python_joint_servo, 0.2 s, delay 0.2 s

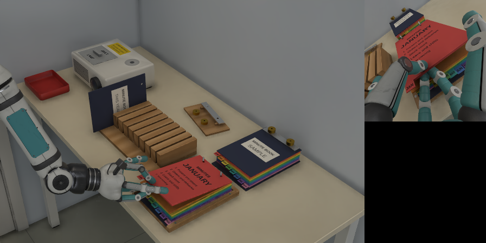R joints 58 71 83 136 51 9, 578 -568 825, 87 -38 -32, -36 -3 -93, 1, tips 0 -6 144, 89 -29 145, 4 8 147, -7 7 148, -89 -29 145. Torso joints 708. Base. Camera -52 -1415 1756, 54 62 -57, 76 -65 1
arm.servo_j([1.006, 1.239, 1.446, 2.382, 0.886, 0.150])
arm.gripper.move(0.001)
arm.move_thumb(0.000, -0.006, 0.144)
arm.move_index(0.089, -0.029, 0.145)
arm.move_middle(0.004, 0.008, 0.147)
arm.move_ring(-0.007, 0.007, 0.148)
arm.move_little(-0.089, -0.029, 0.145)
torso.move(0.708)
base.move(0.000, 0.000, 0.000)

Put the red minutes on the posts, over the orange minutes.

arm.servo_j([1.005, 1.238, 1.447, 2.384, 0.881, 0.142])
arm.gripper.move(0.020)
arm.move_thumb(-0.003, 0.019, 0.122)
arm.move_middle(-0.011, -0.019, 0.122)
arm.move_ring(0.007, -0.009, 0.135)
